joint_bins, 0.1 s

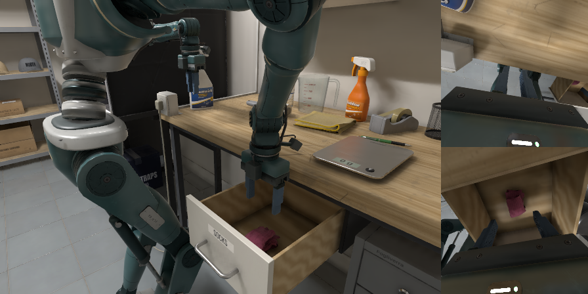R joints 60 83 -117 119 51 -45 53, 228 -378 732, 1 1 -100, 0 -100 -1, 76. L joints 73 36 -85 123 -104 93 -93, 342 96 926, 1 0 -100, 1 -100 0, 24. Torso joints 419. Base. Camera -185 -761 1105, 56 74 -38, 79 -61 -3

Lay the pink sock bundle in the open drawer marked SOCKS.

133 140 135 140 137 117 119 176 128 128 128 128 128 128 128 56 128 128 128 128
